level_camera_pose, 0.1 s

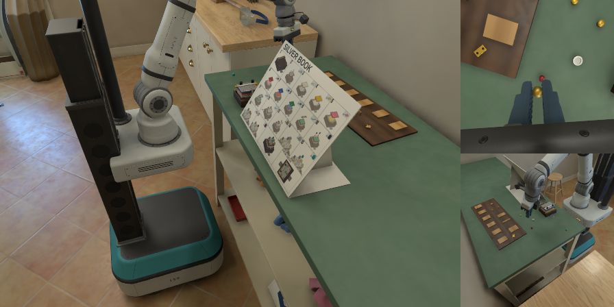R 231 535 1234, 16 98 -14, -70 1 -71, 11. Base. Camera 1506, 0 64 77, 100 1 0
R558634558516598486430501429011 B500500500

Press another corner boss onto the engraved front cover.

R548635548513598483421500439000
